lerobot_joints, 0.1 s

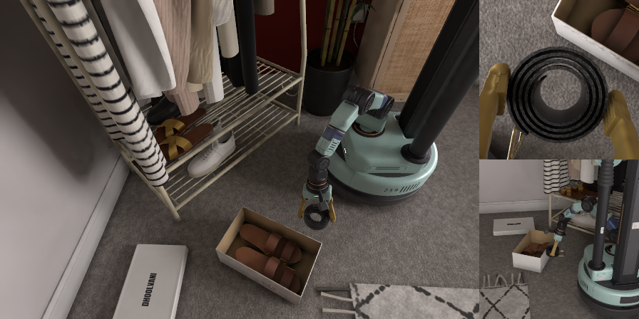R joints -47 48 91 29 33 -54, 274 319 160, -7 32 -95, 98 -18 -13, 93. Torso joints 19. Camera 436 767 988, 11 -64 -76, -99 -7 -9
{"j1.pos": -47.4, "j2.pos": 47.6, "j3.pos": 91.3, "j4.pos": 28.6, "j5.pos": 33.2, "j6.pos": -54.0, "grip.pos": 93, "t1.pos": 19.4}

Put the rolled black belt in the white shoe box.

{"j1.pos": -50.2, "j2.pos": 48.4, "j3.pos": 85.1, "j4.pos": 19.7, "j5.pos": 31.7, "j6.pos": -34.2, "grip.pos": 70, "t1.pos": 19.5}
